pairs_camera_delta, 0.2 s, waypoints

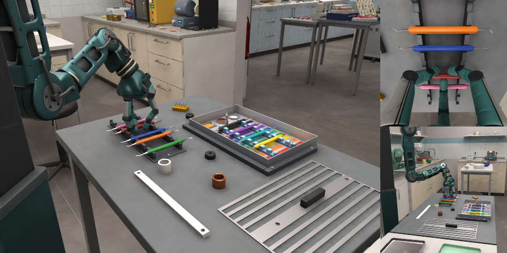R -149 -3 909, 1 91 42, -99 6 -9, 20, tips 0 -19 153, 17 10 152, -15 9 152. Base. Camera 402, -2 -91 -42

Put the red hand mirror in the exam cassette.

rotation rx=+0.0 ry=+0.3 rz=+0.1 grip=-7 thumb thumb_x=+0 thumb_y=+6 thumb_z=+0 index index_x=-4 index_y=-3 index_z=+0 middle middle_x=+3 middle_y=-2 middle_z=+1 | base forward=+0 left=+0 turn_left=+0.0
